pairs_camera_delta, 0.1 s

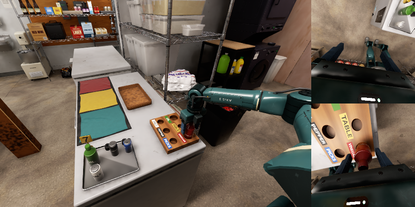R 170 126 663, 0 81 59, 91 -24 33, 70. L -408 144 181, 0 81 59, 91 -25 33, 110. Base. Head -24 36. Camera 1407, 0 -81 -58

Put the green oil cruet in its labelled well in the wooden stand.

R: position x=-1 y=-33 z=-23 rotation rx=-0.1 ry=+0.1 rz=+0.0 | L: position x=+0 y=+0 z=+0 | base forward=+0 left=+0 turn_left=+0.0
